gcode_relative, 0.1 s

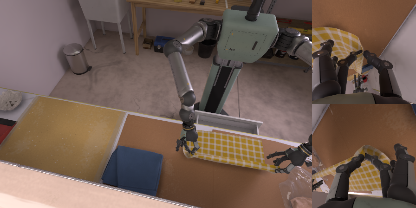R 758 -196 987, 40 27 -88, -33 -85 -41, 0, tips 0 -8 146, 23 78 145, 0 9 148, -23 78 145. L 755 245 990, 40 -43 -81, 90 1 43, 0, tips 0 7 145, 23 -78 145, 0 -9 148, -23 -77 145. Base. Camera 1230 -285 1979, -59 -14 -79, -23 97 1

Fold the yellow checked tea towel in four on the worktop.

T1 G91 G1 X-6.4 Y-0.7 Z1.4 A-0.5 B0.6 C0.2 S0.0
T1 M100 (thumb) 0.0 2.0 -1.0
T1 M100 (middle) 0.0 -3.0 -2.0
T2 G91 G1 X-7.3 Y-1.2 Z2.1 A-0.1 B0.9 C0.1 S0.0
T2 M100 (thumb) 0.0 1.0 0.0
T2 M100 (index) 0.0 0.9 -0.1
T2 M100 (middle) 0.0 -2.0 1.0
